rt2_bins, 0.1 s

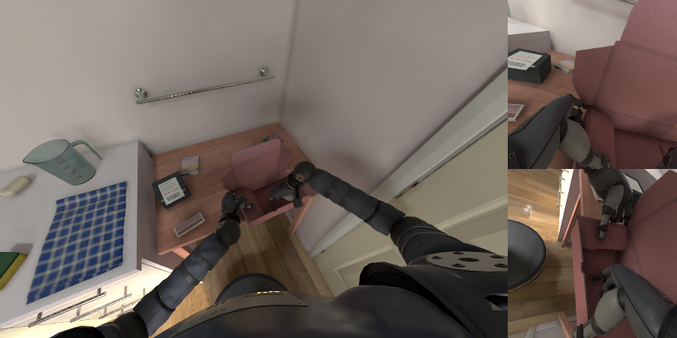R 425 -193 33, -11 -29 -95, 38 87 -31, 64, tips 17 -9 123, 15 95 126, 6 43 75, -10 41 66, -21 39 60. L 464 -27 62, 43 -62 -66, -77 -63 8, 66, tips 15 8 123, 16 -103 125, 6 -44 74, -10 -40 66, -21 -39 60. Base. Head -10 52. Camera 121 -11 691, 61 -11 -79, -17 -98 0

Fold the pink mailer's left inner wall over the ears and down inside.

0 128 128 128 128 128 128 96 128 128 128 128 128 128 128 128 128 128 128 128 128 128 128 128 128 127 138 127 124 121 128 128 128 128 128 128 128 128 128 128 128 128 128 128 128 128 128 128 128 128
